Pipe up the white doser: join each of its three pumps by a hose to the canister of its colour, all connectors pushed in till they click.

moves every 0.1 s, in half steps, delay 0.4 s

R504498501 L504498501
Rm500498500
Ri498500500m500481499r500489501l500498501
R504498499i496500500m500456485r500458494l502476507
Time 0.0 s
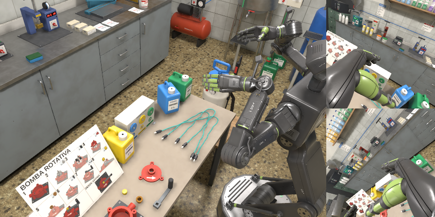C542 R607647549419514443445518582096t515488623i521606624m504606625r487607622l472604602e679687607 L564673498470551581595517524096t515512623i521394624m504394625r487393622l472396602e576702414

Ri495500500m502444462r502436467l506446496
Rm502458456r503448447l507438468
Ri498500500m502482468r502476456l504462454
Rm501496486l502488462
Rm500499494l500500484
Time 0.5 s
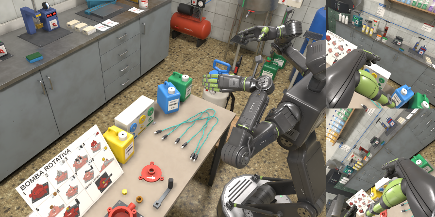C542 R607647549419514443445519582086t515488623i518605624m504573618r487578620l473590608e679687607 L564673498470551581595517524096t515512623i521394624m504394625r487393622l472396602e576702414

Rt500501500i500499500m500500496r500501495l501500494
R504496501t500511501i500489501m500500497
Rt500514501i500488501
R504496501t500515501i500485501
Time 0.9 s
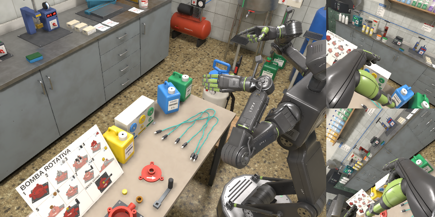C542 R607647549419514443445519582072t515488623i516605624m506544578r490540571l478539563e679687607 L564673498470551581595517524096t515512623i521394624m504394625r487393622l472396602e576702414

R504496499t500513500i500486500
Rt500513500i500487500
Rt500513500i500488500
Rt500512500i500488500
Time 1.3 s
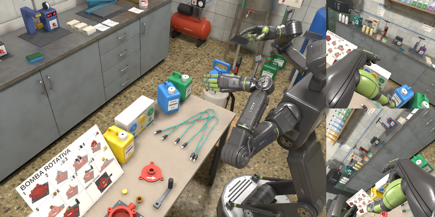C542 R607647549419514443445519582055t515499624i516594625m506544575r490540566l479539559e679687607 L564673498470551581595517524096t515512623i521394624m504394625r487393622l472396602e576702414

Rt500510500i500489500
R504498501t500508500i499495500
R506496500t500502500i499497500
Rt500503500
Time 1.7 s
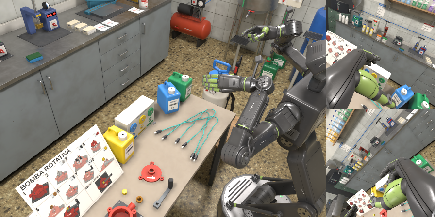C542 R607646549419514443445518582031t515515624i516578625m506544575r490540566l479539559e678687607 L564673498470551581595517524096t515512623i521394624m504394625r487393622l472396602e576702414

R506498500t500508498i501489498m500500499r500500499
Rt500502500i500499500m500500499
R504498501m500499500
Rm500500501
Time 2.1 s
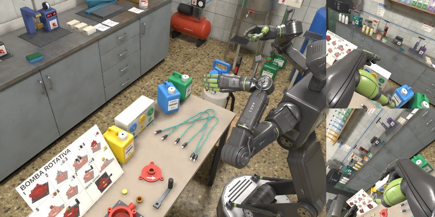C542 R607646549419514443445518582019t515523624i515570625m506544575r490540566l479539559e679687607 L564673498470551581595517524096t515512623i521394624m504394625r487393622l472396602e576702414

B500502500
B500506500
B499511500
L499498496 B499515499
